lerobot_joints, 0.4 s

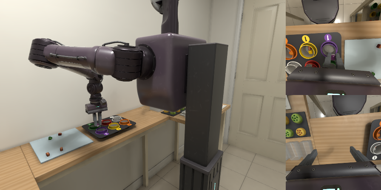R joints 112 61 -119 110 -78 7 139, 446 -300 142, 0 1 -100, 3 100 1, 110. L joints 100 34 -114 106 -70 2 151, 444 132 84, 0 1 -100, 18 98 1, 14. Torso joints 790. Base. Camera -316 565 442, 66 -71 -23, -74 -68 -2
{"right_j1.pos": 112.5, "right_j2.pos": 60.8, "right_j3.pos": -118.7, "right_j4.pos": 109.6, "right_j5.pos": -77.7, "right_j6.pos": 7.2, "right_j7.pos": 138.7, "right_grip.pos": 100, "left_j1.pos": 99.8, "left_j2.pos": 33.7, "left_j3.pos": -114.0, "left_j4.pos": 106.5, "left_j5.pos": -70.4, "left_j6.pos": 2.2, "left_j7.pos": 151.4, "left_grip.pos": 13, "t1.pos": 789.7, "forward.pos": 0.0, "left.pos": 0.0, "turn_left.pos": 0.0}

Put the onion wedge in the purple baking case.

{"right_j1.pos": 112.5, "right_j2.pos": 60.9, "right_j3.pos": -118.7, "right_j4.pos": 109.7, "right_j5.pos": -77.7, "right_j6.pos": 7.2, "right_j7.pos": 138.7, "right_grip.pos": 100, "left_j1.pos": 97.2, "left_j2.pos": 31.5, "left_j3.pos": -112.4, "left_j4.pos": 105.5, "left_j5.pos": -70.3, "left_j6.pos": 0.9, "left_j7.pos": 160.8, "left_grip.pos": 12, "t1.pos": 789.7, "forward.pos": 0.0, "left.pos": 0.0, "turn_left.pos": 0.0}
